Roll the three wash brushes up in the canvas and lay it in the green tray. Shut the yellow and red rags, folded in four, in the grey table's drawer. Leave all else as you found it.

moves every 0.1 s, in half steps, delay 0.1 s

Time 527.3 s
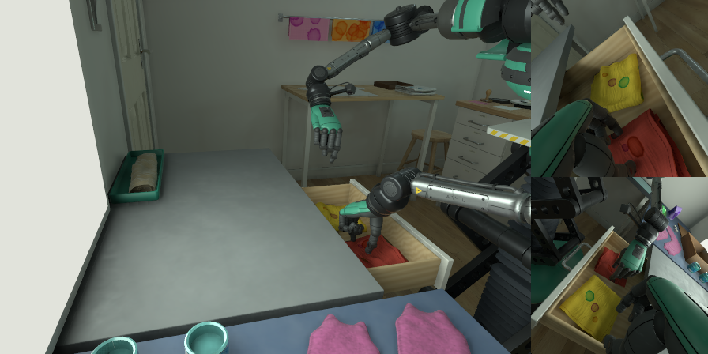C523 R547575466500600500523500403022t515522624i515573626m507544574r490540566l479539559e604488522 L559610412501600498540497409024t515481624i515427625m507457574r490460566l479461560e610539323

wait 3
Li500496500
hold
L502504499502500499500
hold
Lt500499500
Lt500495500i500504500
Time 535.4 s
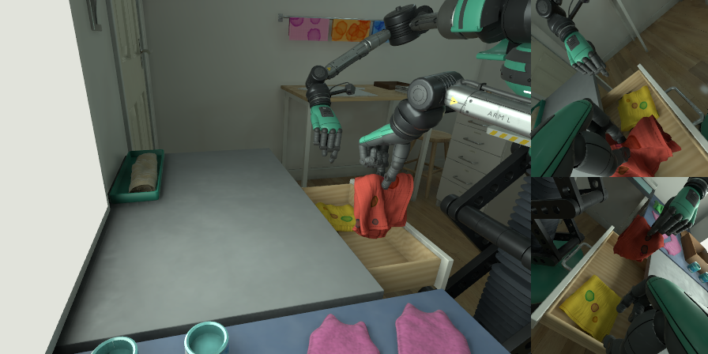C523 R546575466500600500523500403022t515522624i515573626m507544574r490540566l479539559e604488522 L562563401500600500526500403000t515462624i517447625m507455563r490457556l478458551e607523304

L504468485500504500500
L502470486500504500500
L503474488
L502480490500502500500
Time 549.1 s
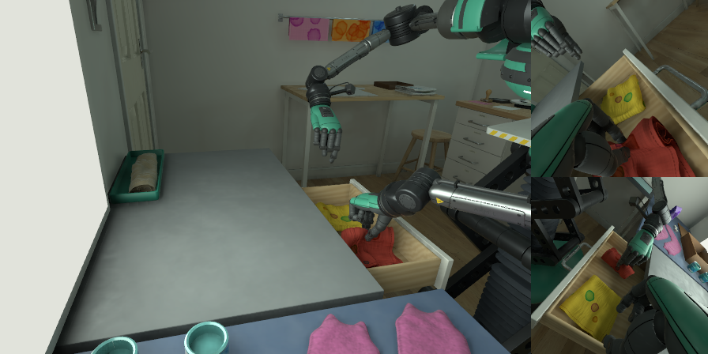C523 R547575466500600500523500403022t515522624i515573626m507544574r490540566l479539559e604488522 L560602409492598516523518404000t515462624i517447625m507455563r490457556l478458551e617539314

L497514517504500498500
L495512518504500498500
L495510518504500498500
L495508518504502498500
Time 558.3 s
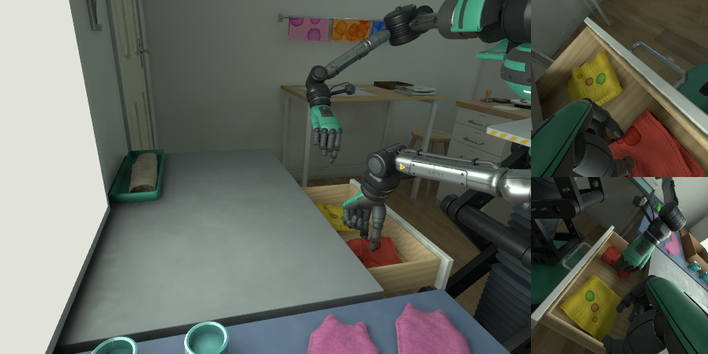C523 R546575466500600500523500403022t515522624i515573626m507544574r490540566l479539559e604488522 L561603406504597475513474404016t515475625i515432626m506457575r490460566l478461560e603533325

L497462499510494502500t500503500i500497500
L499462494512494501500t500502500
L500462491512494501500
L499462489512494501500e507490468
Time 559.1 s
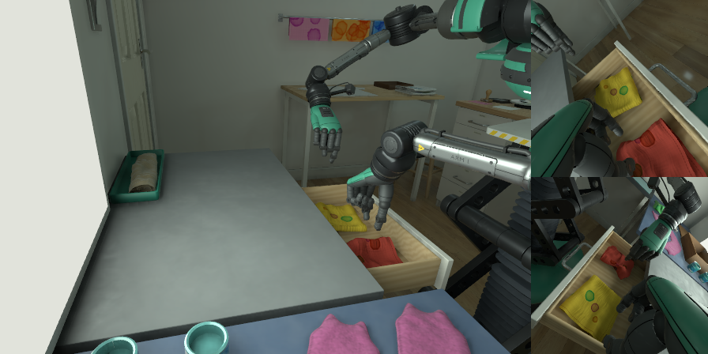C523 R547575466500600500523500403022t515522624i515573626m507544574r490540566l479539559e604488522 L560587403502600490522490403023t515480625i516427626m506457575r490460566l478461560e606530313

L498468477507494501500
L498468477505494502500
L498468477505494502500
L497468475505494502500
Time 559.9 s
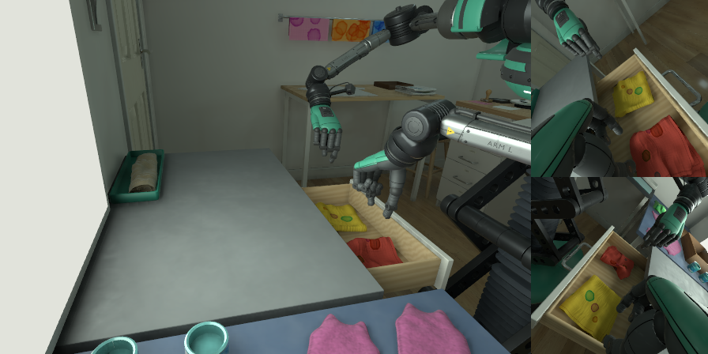C523 R547575466500600500523500403022t515522624i515573626m507544574r490540566l479539559e604488522 L559575394501600498530498405024t515480625i515426626m506457575r490460566l478461560e612526302

L499486489503498501500
L500494496
hold
hold
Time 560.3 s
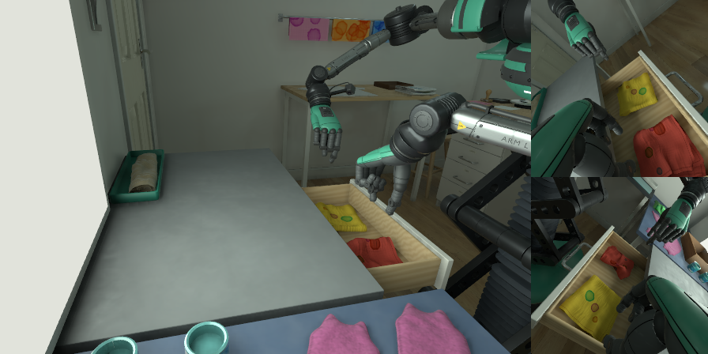C523 R547575466500600500523500403022t515522624i515573626m507544574r490540566l479539559e604488522 L559572392500600500531500405024t515480625i515426626m506457575r490460566l478461560e613526301

hold
Li500499500
Lt500504501i500495501m500500504r500500501
Lt500513501i501486501m499496520r500502512l501502505
Lt500523500i503476500m498475542r498488541l501499527
Lt500526498i503475498m499452544r497456553l497475546
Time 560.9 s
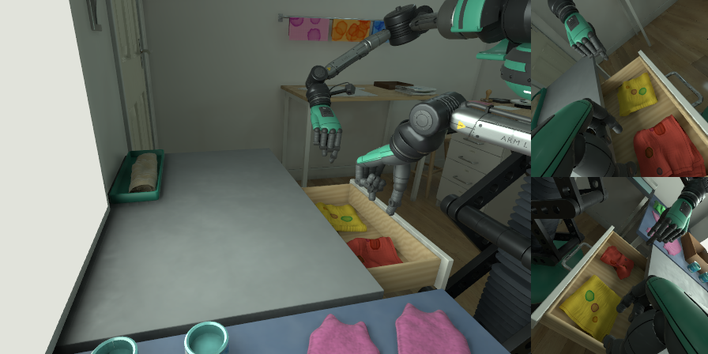C523 R547575466500600500523500403022t515522624i515573626m507544574r490540566l479539559e604488522 L559572392500600500531500405037t515488626i516417627m505456587r490462573l479462563e612526301

Lt500520497i503483497m499442529r496439542l492445540
Li503492498m500465511r499449516l492437516
Lm500480501r500472501l497460498
Lm500492500r501486498l500482493
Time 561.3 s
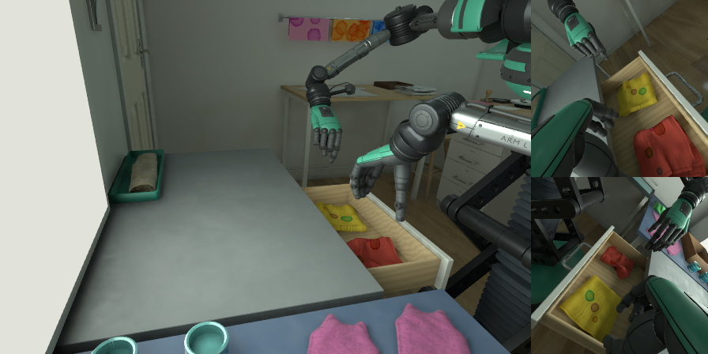C523 R547575466500600500523500403022t515522624i515573626m507544574r490540566l479539559e604488522 L559572392500600500531500405096t515511623i520395624m504400626r487403623l472406607e612526301

Lm500494499l500494497
hold
hold
L500500500t500498501i500503501m500501500r500501500
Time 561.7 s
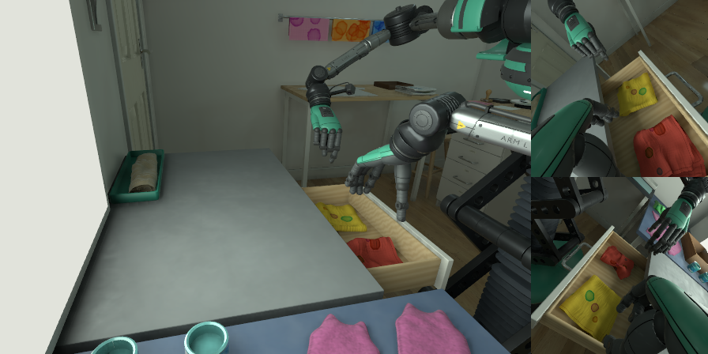C523 R547575466500600500523500403022t515522624i515573626m507544574r490540566l479539559e604488522 L559572392500600500531500405096t515512623i521394624m504393625r488393622l472396602e612526301

L501502502t500489501i500509501m500506500r500506500l500504502
L502506504t500484501i500514501m500512500r500512500l501508504
L503510505500502500500i500512500m500512500r500511500l501508504
L504514507t500495500i500504500m500511500r500511500
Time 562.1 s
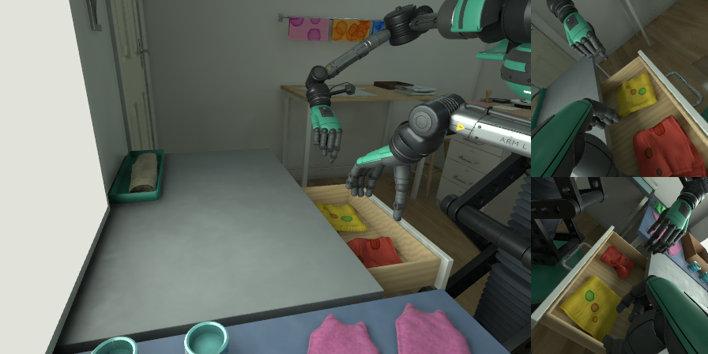C523 R547575466500600500523500403022t515522624i515573626m507544574r490540566l479539559e604488522 L559574393500600500530500405074t515497624i521409625m504405625r488405622l472403606e612526301

L504518509500502500500t500498500i500503500m500505500r500504500l500506503
L504520509500502500500m500504500r500504500
L504518509500504500500
L504518509
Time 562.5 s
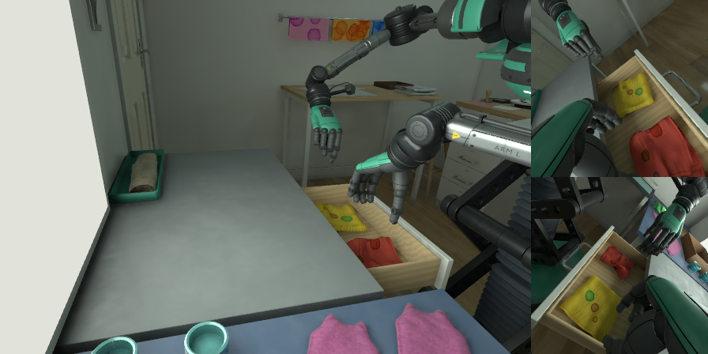C523 R547575466500600500523500403022t515522624i515573626m507544574r490540566l479539559e604488522 L560577395500600500528500404070t515496624i521411626m504410625r488410622l472408608e612528303

L503518512501502502500
L504520509501502502500
L504520509500502500500
L504518507500502500500t500497500i500502500m500503500r500502500l500504501
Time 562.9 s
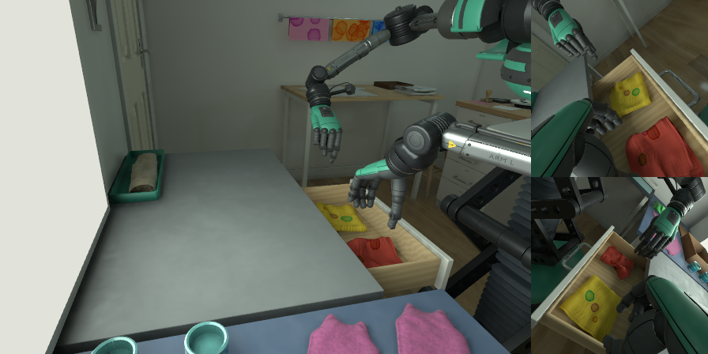C523 R547575466500600500523500403022t515522624i515573626m507544574r490540566l479539559e604488522 L561581397500600500527500404070t515496624i521411626m504411625r488410622l472408608e613529305

L504518507500502500500t500491500i500508500m500508500r500508500l500510501
L504520507500502500500t500488500i500511500m500512500r500511500l500512500
L503520505500502500500t500499500i500502500m500503500r500506500l500503500
L503520505t500492500i500503500m500502500r500505500l500502500
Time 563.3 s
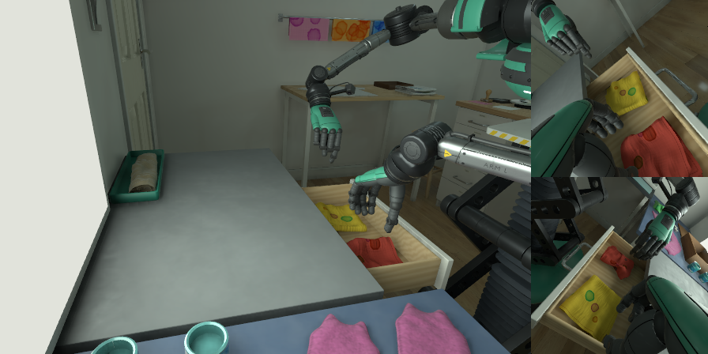C523 R547575466500600500523500403022t515522624i515573626m507544574r490540566l479539559e604488522 L561586398500600500525500403052t515487624i521420626m504420625r488419622l472420609e613531306

L504522503500502500500t500499500i500503500m500502500l500501500
L504522503t500496500m500505500r500504500l500503500
L504520503t500497500i500502500m500502500
L502520504t501485498i500507499m500504499
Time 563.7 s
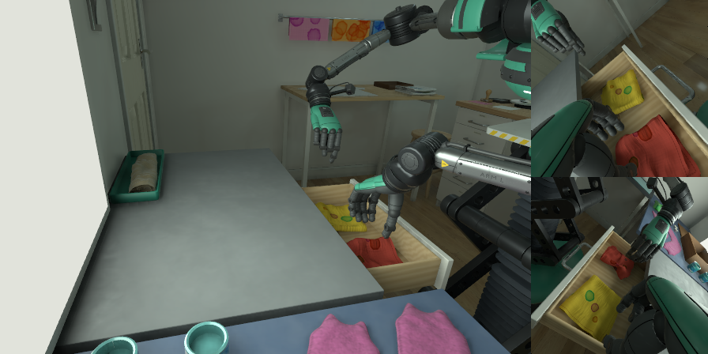C523 R547575466500600500523500403022t515522624i515573626m507544574r490540566l479539559e604488522 L562591399500600500524500403046t515483624i521422626m504422625r488423622l472421609e613532307

L502520504500502500500t500498500i500502500m500501500
L503520505t500502500
L504520503
L504518503
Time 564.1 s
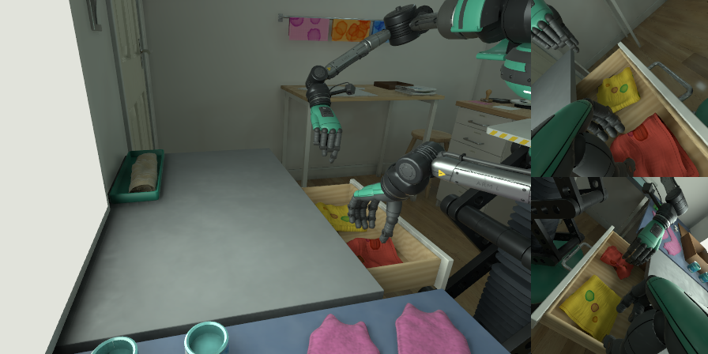C523 R546575466500600500523500403022t515522624i515573626m507544574r490540566l479539559e604488522 L562595400500600500524500403042t515481624i521424626m504424625r488423622l472421609e614534309

L501514502501502502500
L501510502
L502504499500500500500
hold
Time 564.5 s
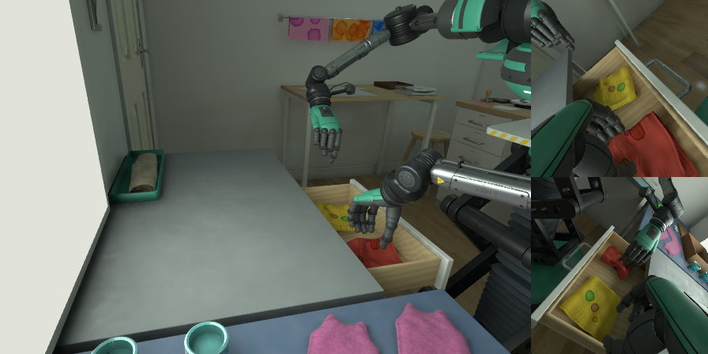C523 R547575466500600500523500403022t515522624i515573626m507544574r490540566l479539559e604488522 L563597400500600500523500403043t515482624i521424626m504424625r488423622l472421609e614535309

L500500500
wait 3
L502502499
L502506499
L501510497
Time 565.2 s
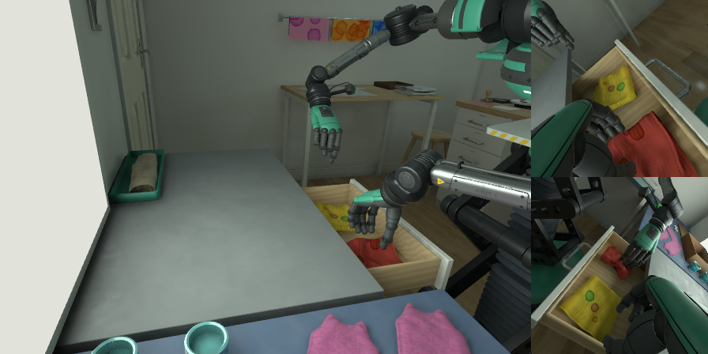C523 R547575466500600500523500403022t515522624i515573626m507544574r490540566l479539559e604488522 L563598400500600500523500403043t515482624i521424626m504424625r488423622l472421609e614535309

L499512498
L499512498
L501510497
L501510497
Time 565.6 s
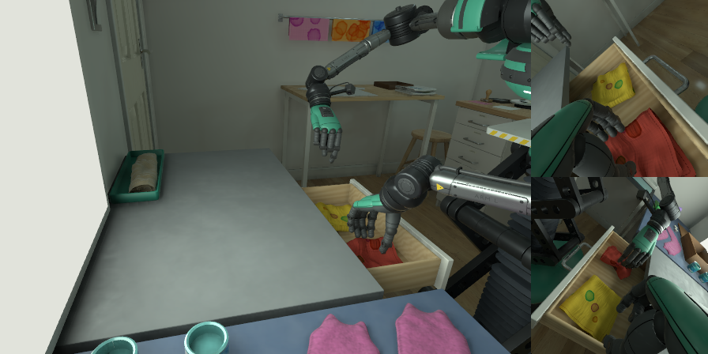C523 R546575466500600500523500403022t515522624i515573626m507544574r490540566l479539559e604488522 L563600399500600500523500403043t515482624i521424626m504424625r488423622l472421609e615535310

L501510497e497496499
L500510500
L498510501
L499512503
